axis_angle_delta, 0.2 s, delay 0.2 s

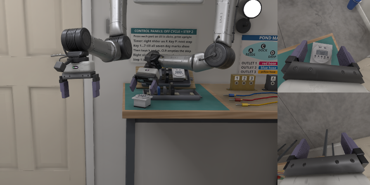R 515 -218 140, 8 9 -99, 5 -100 -9, 94. L 117 -95 78, 74 -19 -64, -25 -97 0, 89. Base. Camera 1403 165 377, -95 -20 -24, -21 98 2

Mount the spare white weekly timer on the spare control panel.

right position: 0.0 0.0 0.0
left position: 0.0 0.1 -1.9; rotation: -0.69 0.67 0.28 0.1
base: 0.0 0.0 0.0
